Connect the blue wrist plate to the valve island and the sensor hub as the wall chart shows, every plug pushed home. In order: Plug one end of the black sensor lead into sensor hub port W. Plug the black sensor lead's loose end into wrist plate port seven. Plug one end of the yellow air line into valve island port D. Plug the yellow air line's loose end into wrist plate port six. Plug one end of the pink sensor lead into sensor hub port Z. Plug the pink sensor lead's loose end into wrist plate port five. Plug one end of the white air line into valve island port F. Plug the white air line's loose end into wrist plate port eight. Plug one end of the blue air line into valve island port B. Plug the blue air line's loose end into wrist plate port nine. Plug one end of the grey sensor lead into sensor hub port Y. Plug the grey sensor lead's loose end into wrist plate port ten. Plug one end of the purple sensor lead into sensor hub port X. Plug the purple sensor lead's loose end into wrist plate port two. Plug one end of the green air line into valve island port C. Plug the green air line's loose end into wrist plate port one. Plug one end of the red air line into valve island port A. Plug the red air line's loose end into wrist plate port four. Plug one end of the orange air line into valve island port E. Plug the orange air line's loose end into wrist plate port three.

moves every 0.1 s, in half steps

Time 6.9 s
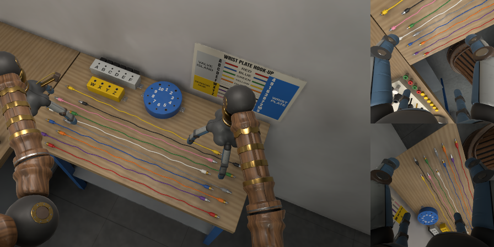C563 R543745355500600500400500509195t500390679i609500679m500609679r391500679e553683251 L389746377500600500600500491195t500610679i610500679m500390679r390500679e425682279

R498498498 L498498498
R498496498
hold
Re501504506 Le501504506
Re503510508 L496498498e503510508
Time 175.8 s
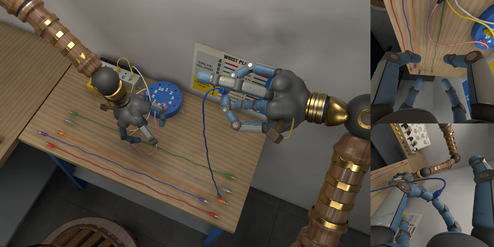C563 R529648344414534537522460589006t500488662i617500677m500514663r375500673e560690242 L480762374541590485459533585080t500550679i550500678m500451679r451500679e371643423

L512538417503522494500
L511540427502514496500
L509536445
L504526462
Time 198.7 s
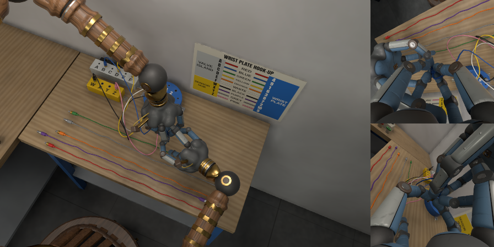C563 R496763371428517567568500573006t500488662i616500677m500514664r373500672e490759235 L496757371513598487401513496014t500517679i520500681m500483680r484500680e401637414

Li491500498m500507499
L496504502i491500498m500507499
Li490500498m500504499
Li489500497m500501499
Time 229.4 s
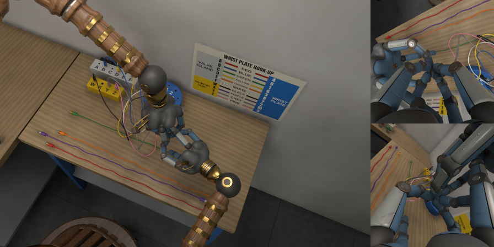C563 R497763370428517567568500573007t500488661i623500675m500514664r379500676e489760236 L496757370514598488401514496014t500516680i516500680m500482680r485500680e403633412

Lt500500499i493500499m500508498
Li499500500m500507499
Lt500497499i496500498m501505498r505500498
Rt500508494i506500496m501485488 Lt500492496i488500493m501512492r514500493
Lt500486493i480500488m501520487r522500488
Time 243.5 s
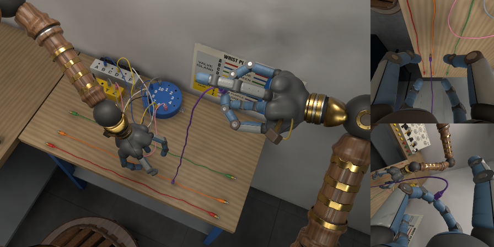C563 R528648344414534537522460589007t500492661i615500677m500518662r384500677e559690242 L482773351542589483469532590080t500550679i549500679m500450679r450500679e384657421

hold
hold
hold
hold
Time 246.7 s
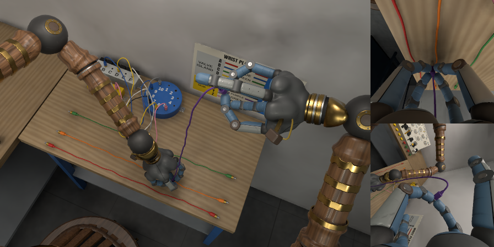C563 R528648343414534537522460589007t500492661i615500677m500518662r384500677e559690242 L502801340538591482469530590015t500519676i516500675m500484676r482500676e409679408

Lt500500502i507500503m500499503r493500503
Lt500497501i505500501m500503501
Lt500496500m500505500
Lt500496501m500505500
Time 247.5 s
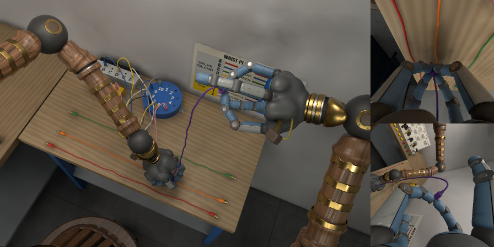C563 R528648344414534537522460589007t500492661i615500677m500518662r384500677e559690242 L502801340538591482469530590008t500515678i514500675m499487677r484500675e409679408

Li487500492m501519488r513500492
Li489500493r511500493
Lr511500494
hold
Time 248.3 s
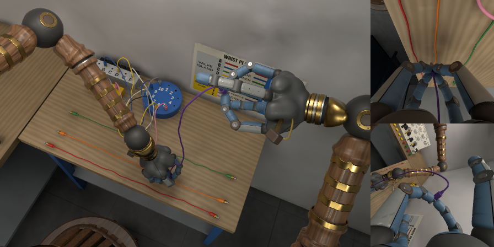C563 R528648344413534537522460589007t500492661i615500677m500518662r384500677e559690242 L499793341538591483469530590008t500515678i514500675m500488677r484500675e406675411

L458416517e466430528
L453414527e462416528
R496502500 L449420536502500502500
R490522503498502502500 L446432548
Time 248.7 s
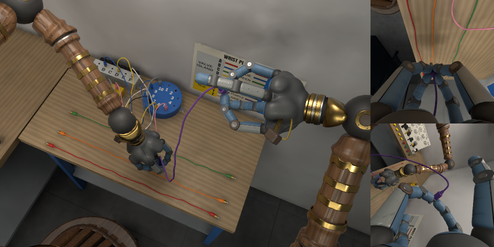C563 R528649344414534537523461589007t500492661i615500677m500518662r384500677e559690242 L489775348538591484468529590008t500515678i514500675m500488677r485500675e396659417

R483546510498506504500 L443444560502500502500
R476566515497508506500e477554487 L439460569502500504500
R474580517495510507500e472562485 L439474575502500504500i487500493m500520488r513500493
R472588517493510507500e465570488 L440486580502500502500
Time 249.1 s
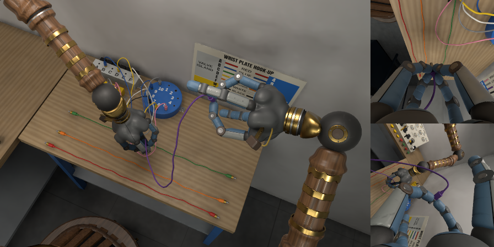C563 R523665347414531541530465589007t500492661i615500677m500518662r384500677e554702239 L476767364536592485468527591008t500515678i514500675m499488677r485500675e381644422

R472588517493510507500e463570490 L442494584504500502500
R474586519493510507500e461566489 L444494584504500502500
R472588519493510507500e459564489 L442494584504498504500e441468503
R472588517495512507500e455562489 L442494584504498504500e431488504
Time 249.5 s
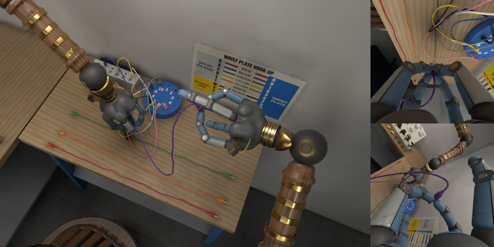C563 R518686352416527547540472587007t500492661i615500677m500518662r384500677e545718236 L463766384534593488466524591008t500515678i514500675m499488678r485500675e366635423

R472586517495510507500e453562490 L442496582504500502500e421504505
R472586519493510507500m500486490e452558494 L442494582504500502500e421508503
R472588519493510507500e450554496 L442494582504498502500e434498498
R474588519493510507500e446552496 L442496582504498502500e448486494
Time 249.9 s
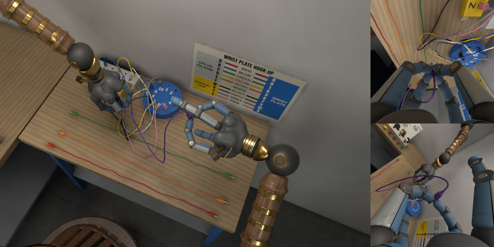C563 R512706357418523552548478585007t500492661i615500677m499518662r384500677e533732234 L451765403533594491465521591008t500515678i514500675m499488678r485500675e349634423

R474588517493510507500e446550498 L444496582504500502500e453486492
R474588517493510507500e444548497 L444494582506500503500e453494492
R474586517493512507500e444544497 L444494582506498503500e453500492
R472586517493510505500 L444498582504498504500e454508495
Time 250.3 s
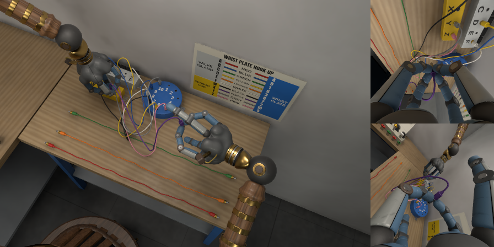C563 R506725361421520558556486582007t500492661i615500677m499518662r384500677e519744232 L438764422531595494465517592008t500515678i513500675m499488678r485500675e337631421

R474588517493510505500 L444504580504500504500e458514495
R474588517493510507500 L446516578506500503500e468522496
R474588517493510507500 L451532575508498503500e478530499
R476588517493510507500 L460550568507498505500e479556504
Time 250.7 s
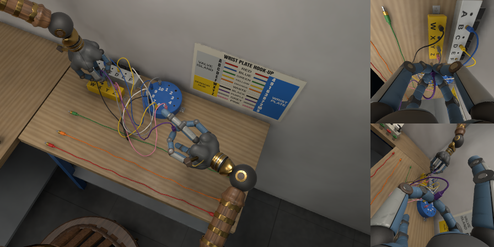C563 R501743366424518562562492578007t500492661i615500677m499518662r384500677e505753233 L428769438529596497464513592008t500515678i513500675m499488678r485500675e328635420

R476584515493510507500 L467564555507498505500e487576507
R478572514493508505500 L477564538509498505500e499562506
R483556510494506503500 L487554523507498505500e504558504
R490538503496506502500 L495540511506498503500e500550502
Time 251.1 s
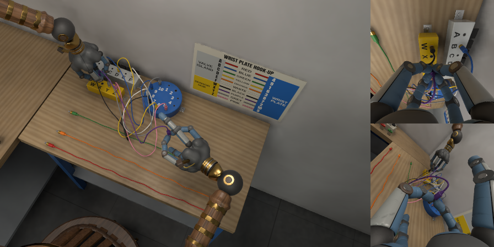C563 R496761370427517567567499574006t500492661i615500677m499518662r384500677e493758234 L422784448525597502463508592008t500515678i513500675m499488678r485500675e326650421

R494526501498504502500 L498526504e500536502
L500510502e502522500
R498502498 L500502498
L500498498502500500500
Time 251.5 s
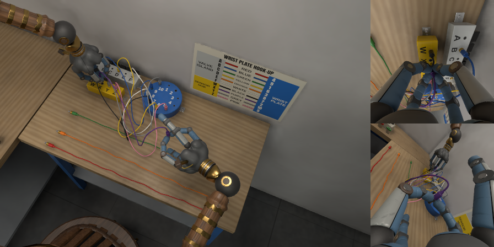C563 R496763370428517567568500573006t500492661i615500677m499518662r384500677e490760235 L422786449525597503462507592008t500515678i513500675m499488678r485500675e325655421

hold
hold
hold
R501498494 L502498496
R503498494
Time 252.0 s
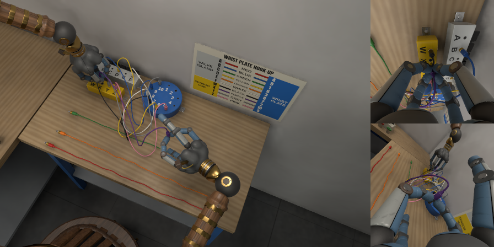C563 R496763370428517567568500573006t500492661i615500677m499518662r384500677e490760235 L422786449525597504462506592008t500515678i513500675m499488678r485500675e325655421

L502496496
hold
L500498496
hold
L498502498
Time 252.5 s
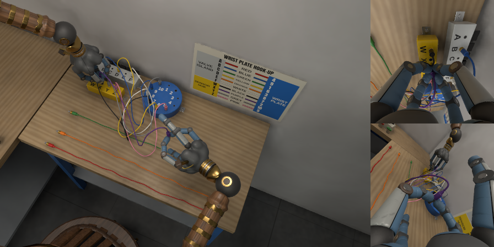C563 R496763370428517567568500573006t500492661i615500677m499518662r384500677e491760235 L422786448525597504462506592008t500515678i513500675m499488678r485500675e325654421

L496512500500500502500
L496518500
R500500496 L500516496
L502512496
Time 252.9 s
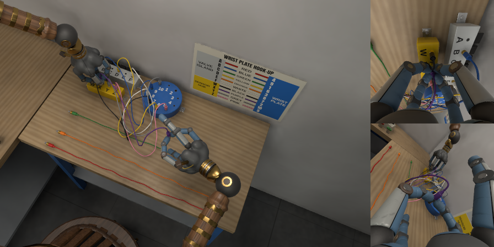C563 R496763370428517567568500573006t500492661i615500677m499518662r384500677e490760235 L422790448524597503462506592008t500515678i513500675m499488678r485500675e326657421

L502508496
Rt500507495 L500506496
L500506496
L500506498
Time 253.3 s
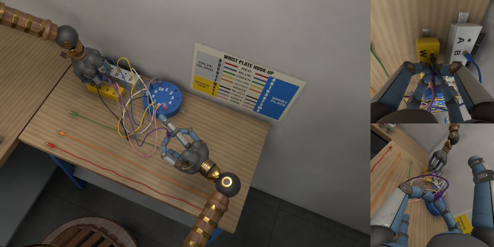C563 R496763370428517567568500573006t500492662i615500677m499518662r384500677e490760235 L422791448524597504462506592008t500515678i513500675m499488678r485500675e326658421

L498506498
hold
hold
hold
hold
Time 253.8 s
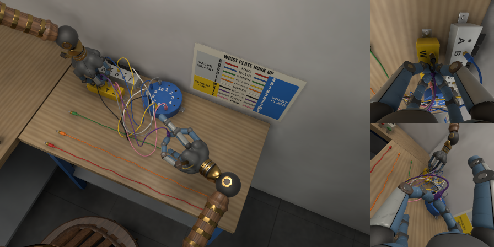C563 R496763370428517567568500573006t500492662i615500677m499518662r384500677e491760235 L422791449524597503462506592008t500515678i513500675m499488678r485500675e326659421

L500508496
L500512496
L498516496
L498520496e500530498
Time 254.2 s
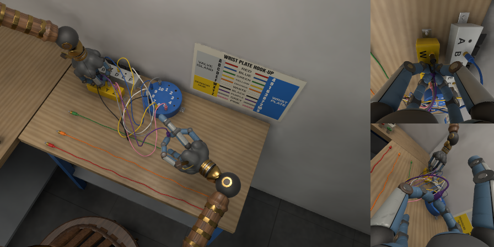C563 R496763370428517567568500573006t500492662i615500677m499518662r384500677e491760235 L422792449524597504462506592008t500515678i513500675m499488677r484500675e326660421

L500522496e495538495
L500518496e495536495
L500510496e500524498
L500504496
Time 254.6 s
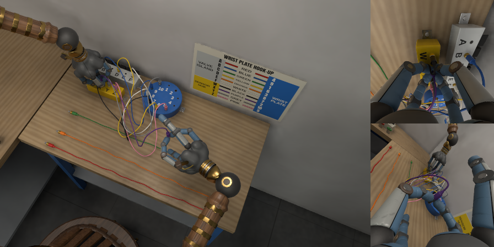C563 R496763370428517567568500573006t500492662i615500677m499518662r384500677e491759235 L422793449524597504462506592007t500515678i513500674m499488677r484500675e324664420

hold
R500498498
hold
hold
L500502496
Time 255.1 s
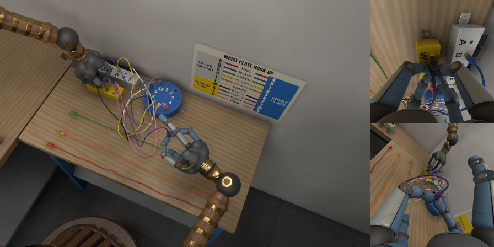C563 R496763370428517567568500573006t500492662i615500677m499518662r384500677e491759235 L422793449524597504462506592008t500515678i513500675m499488677r484500675e324664420

L500498496t500491495i493500496m501513492r509500496
Lt500500499i502500501m501501498r501500501
Lt500506501i508500504m501492501r495499503
Lt500507501i509500504m501491501r494499503
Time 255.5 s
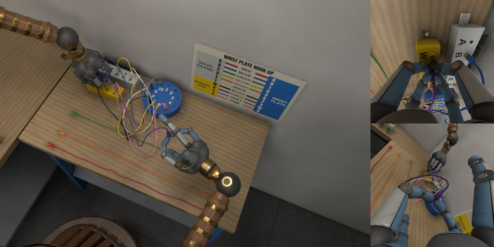C563 R496763370428517567568500573006t500492662i615500677m499518662r384500677e491759235 L422793449524597503462506592016t500519678i517500677m499484678r482500677e324664420

L500496496t500506501i509500504m501491502r494500503
L496486496t500502500i507500503m500496501r497500501
L493472495
L491454493t500499500i504500502
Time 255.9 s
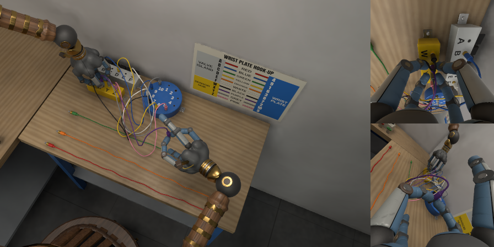C563 R496763370428517567568500573006t500492662i615500677m499518662r384500677e490759235 L421789448524597503462506592025t500522679i524500680m500478679r478500679e322662420

L491438489500496502500t500502500i505501501m500497500r497500500e490460499
Re506496503 L499422474496486504500t500508500i508500499m500492500r492500500e494442499
L507410459492476503500t500509500m500491500r491500500e494434497
Re506502503 L512406451492472503500i504500499r493500500e500436498
